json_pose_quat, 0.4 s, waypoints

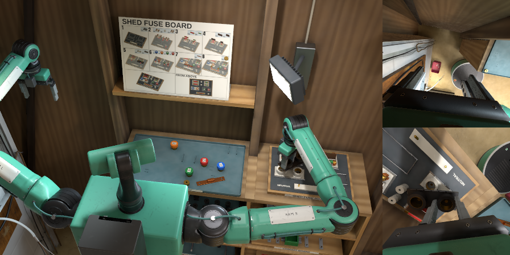R 495 -507 103, 0 1 -100, -79 61 0, 40. L 499 476 342, 0 0 -100, 0 -100 0, 110. Base. Camera -673 -312 1387, 71 12 -69, 15 -99 -2
{"right": {"position": [0.495, -0.507, 0.103], "rotation": [0.002, -0.441, 0.897, 0.003], "gripper": 0.040}, "left": {"position": [0.499, 0.476, 0.342], "rotation": [0.000, 1.000, 0.000, -0.001], "gripper": 0.110}, "base": [0.000, 0.000, 0.000]}

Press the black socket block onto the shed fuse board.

{"right": {"position": [0.500, -0.636, 0.091], "rotation": [-0.001, -0.208, 0.978, 0.001], "gripper": 0.030}}
